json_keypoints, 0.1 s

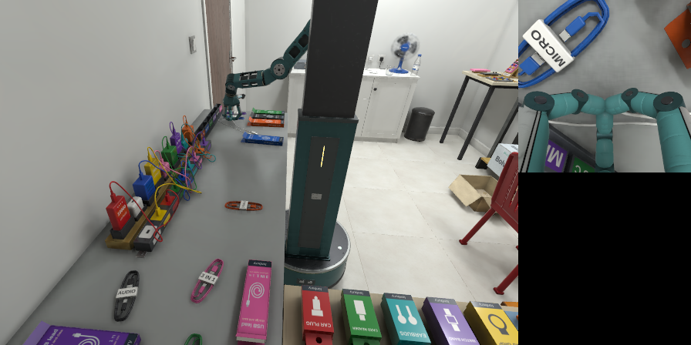R 239 472 17, 0 0 -100, -94 -35 0, 0, tips 0 -8 137, 7 4 137, -7 4 137. Base. Camera -1215 177 580, 85 8 -53, 10 -99 1
{"arm": {"points": [238.9, 471.9, 137.0, 248.7, 475.2, 17.0, 230.0, 468.3, 16.9], "thumb": [0.0, -8.1, 137.4], "index": [7.2, 4.2, 137.3], "middle": [-6.9, 4.0, 137.5]}, "base": [0.0, 0.0, 0.000]}

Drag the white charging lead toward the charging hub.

{"arm": {"points": [236.2, 474.2, 168.2, 246.1, 477.5, 48.2, 227.2, 470.4, 48.2], "thumb": [0.0, 0.9, 130.5], "index": [-5.3, -2.6, 127.6], "middle": [4.3, -2.3, 127.9]}}
